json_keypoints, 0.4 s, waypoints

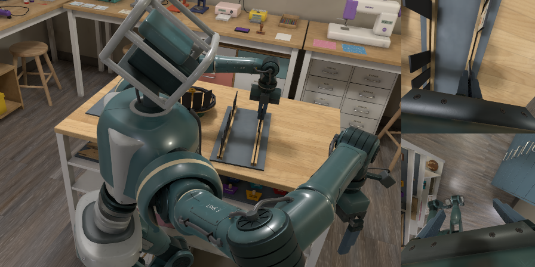R 343 -337 254, 0 0 -100, 0 -100 0, 110. L 526 340 103, 0 1 -100, 87 -50 0, 3. Base. Camera -115 -772 835, 28 78 -55, 95 -29 7
{"right": {"points": [342.6, -337.0, 373.5, 342.6, -271.9, 253.5, 342.6, -401.9, 253.5]}, "left": {"points": [526.0, 339.1, 223.0, 535.9, 334.3, 103.0, 515.9, 345.8, 103.1]}, "base": [0.0, 0.0, 0.000]}

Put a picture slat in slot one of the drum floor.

{"right": {"points": [342.6, -336.9, 373.6, 342.6, -271.9, 253.6, 342.6, -401.9, 253.6]}, "left": {"points": [458.5, 440.9, 299.7, 466.7, 434.8, 179.7, 451.1, 447.4, 179.7]}, "base": [-0.1, 0.1, 0.000]}
